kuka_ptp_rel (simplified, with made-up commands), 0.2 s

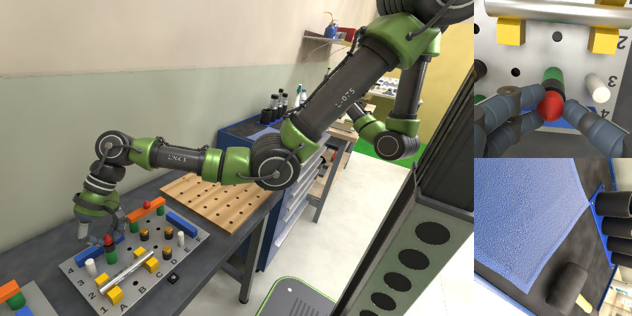R joints 31 -21 137 0 -108 -1, 382 -394 1094, 65 -37 -67, 58 -33 74, 126, tips 0 -75 146, 12 74 147, -12 74 147. L joints 30 22 70 -34 -74 -116, 533 549 964, 0 -3 -100, 0 100 -3, 12, tips 0 15 145, 12 -15 146, -12 -14 146. Torso joints 802. Base. Camera 80 728 1439, 45 -76 -47, -82 -56 11

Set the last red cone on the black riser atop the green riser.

L: PTP_REL {A1 0.01, A2 0.00, A3 -0.65, A4 -0.11, A5 0.54, A6 0.37}
L: GRIP(0.0)
